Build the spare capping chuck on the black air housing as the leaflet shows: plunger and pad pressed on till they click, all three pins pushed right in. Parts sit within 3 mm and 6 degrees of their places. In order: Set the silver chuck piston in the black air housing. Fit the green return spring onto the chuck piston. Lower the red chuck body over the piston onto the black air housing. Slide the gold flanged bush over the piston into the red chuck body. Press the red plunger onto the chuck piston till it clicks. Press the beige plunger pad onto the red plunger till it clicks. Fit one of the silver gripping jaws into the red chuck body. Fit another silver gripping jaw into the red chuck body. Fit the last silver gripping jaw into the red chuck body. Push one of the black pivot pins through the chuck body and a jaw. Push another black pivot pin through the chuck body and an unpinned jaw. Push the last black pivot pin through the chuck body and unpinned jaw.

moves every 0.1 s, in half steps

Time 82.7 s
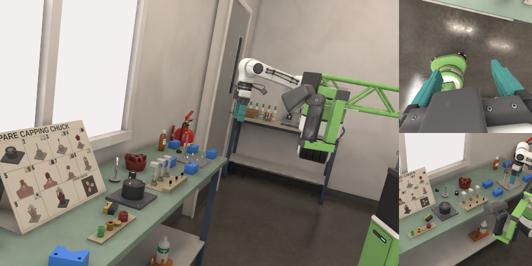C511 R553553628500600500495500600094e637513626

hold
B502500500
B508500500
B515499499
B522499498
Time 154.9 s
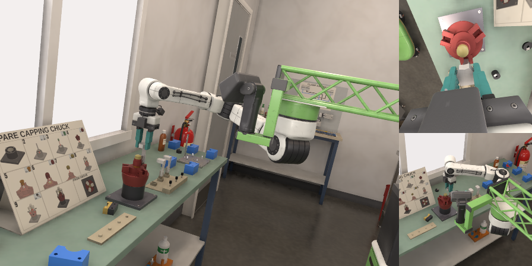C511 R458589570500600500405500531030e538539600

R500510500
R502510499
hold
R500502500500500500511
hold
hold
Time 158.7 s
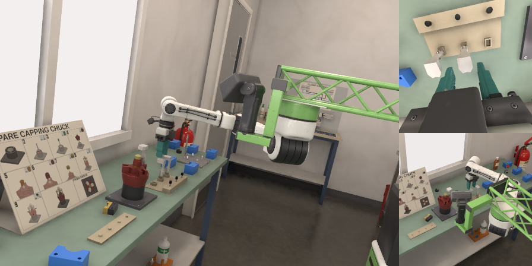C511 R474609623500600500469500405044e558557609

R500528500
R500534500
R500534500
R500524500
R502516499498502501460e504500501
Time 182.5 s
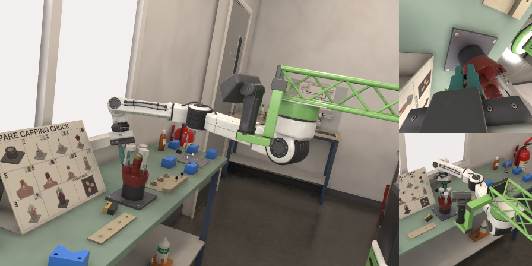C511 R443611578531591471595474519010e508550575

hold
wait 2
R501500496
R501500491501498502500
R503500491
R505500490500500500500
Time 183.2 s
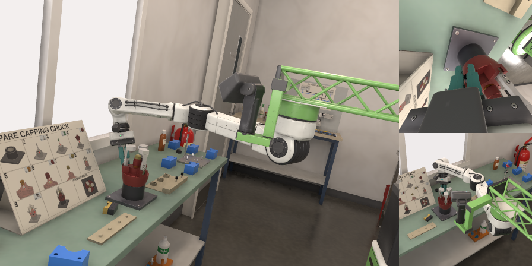C511 R443611577530591472595474520010e509550577

R503500489
R503498489
R503498489
R503498489
R503498489
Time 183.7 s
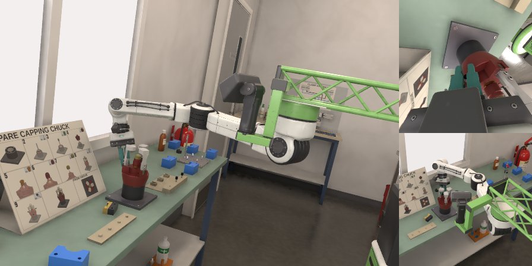C511 R443611574531591472595474520010e510550578

R503498489
R503498489e505488503
R503498489e501490502
R503498489
R503498489
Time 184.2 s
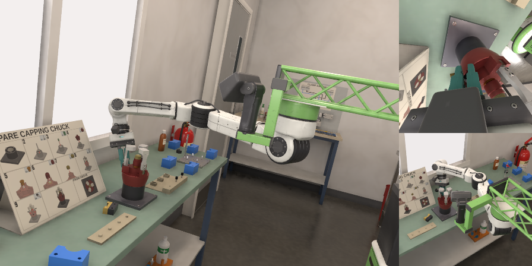C511 R444611571531591472595474520010e511548579

R503498491
R503498491
hold
R501498497
hold
R502498499500500500510
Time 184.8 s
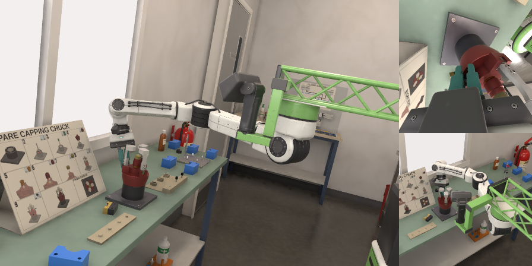C511 R444611570531591472595474520010e512548580

R502498499500500500505
hold
hold
hold
R500500500
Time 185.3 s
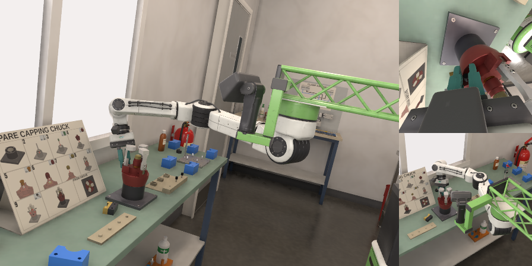C511 R444611569531591472595474520015e512548580

hold
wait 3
R496488501
R492476503500500500508
R490462508
R487456519497496505500
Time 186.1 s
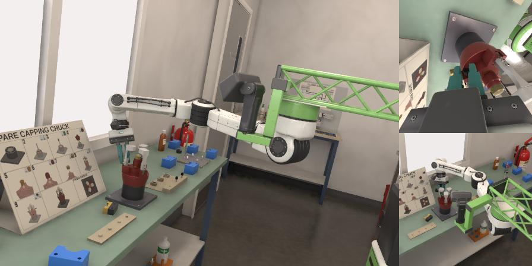C511 R443606571530591471595474520015e510546578

R490460546492486520500
R497472568487474536500
R515486577481464551500e586496587
R530494572480456561500
R545498565487452568500
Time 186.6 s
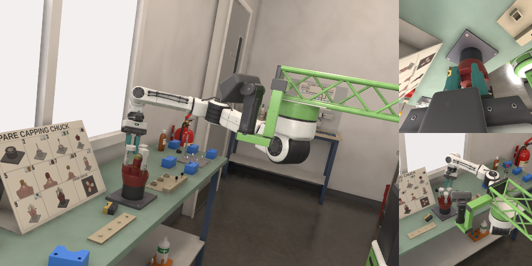C511 R446601588502593464586516548023e526545593

R556500555492452570500
R563504544496454571500
R568506539500456571500e660568557
R570508534509456571500e659576536
R572510533513458571500e649586516
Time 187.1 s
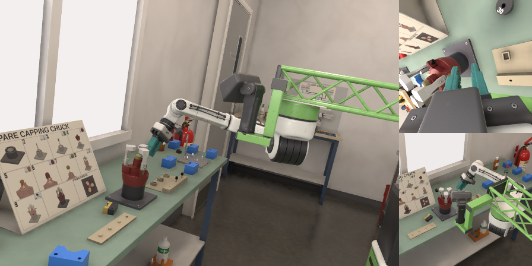C511 R463603598460582459535555576023e567560611

R572514533519462572500e644598497
R571514536524466572500e635608476
R569516536528468573500e623612459
R568520539534472571500
R566524539538476572500
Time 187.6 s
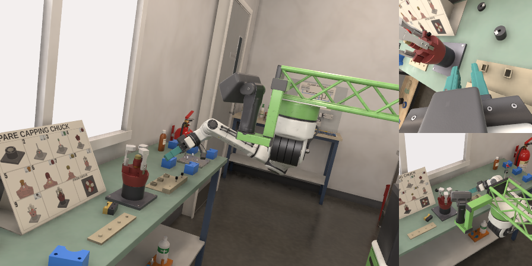C511 R480606607429559460483540590023e601588603

R562528541542480568500
R552540537535486556500e544594424
R542546532528492541500e526570439
R526542521516496524500
R511532509
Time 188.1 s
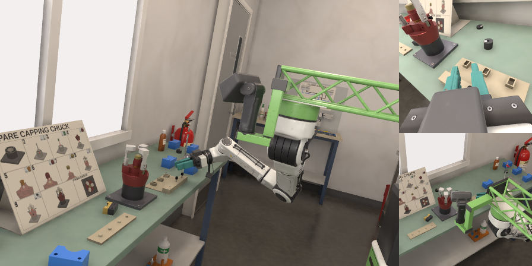C511 R492616615413534465463501593023e612611585

R503516501
hold
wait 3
R499500498
hold
hold
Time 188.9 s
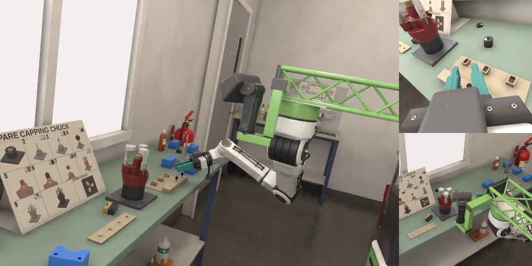C511 R493618616413534465463501593023e612612585

hold
R500504500
R500510500
R500520500502500499500
R500526500
R500532500
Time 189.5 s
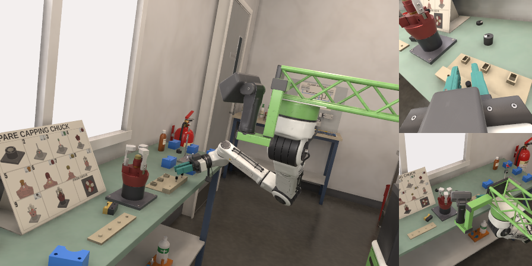C511 R493622616413534465463500593023e611613583

R502532499
R502524499500502500500
R500514500500502500477e503502497
R500506500
hold
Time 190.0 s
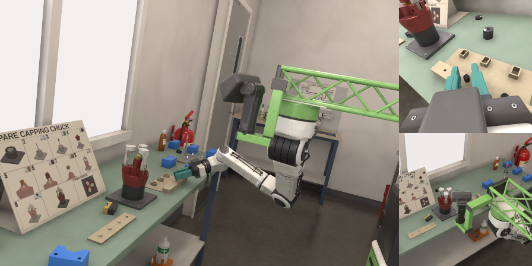C511 R493627616412534466464500593023e611615582

hold
hold
hold
R500498500
R500488500
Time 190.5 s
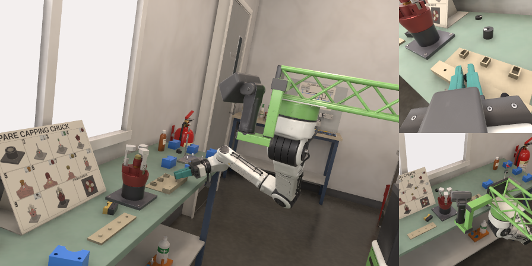C511 R493627616412534466464500593010e611615582

R500474500
R500448500
R499424498
R496400495504500499500e512452536
R489388487507500496500e511438545
